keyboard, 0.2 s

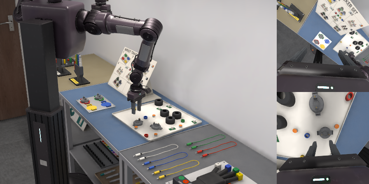R -11 890 1867, 0 100 0, -59 -1 -81, 43. L -227 470 2221, 0 100 0, 91 0 -41, 110. Base. Camera 971, 0 38 92, 100 0 0

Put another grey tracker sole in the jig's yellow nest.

R> d8 f7 s15 e3
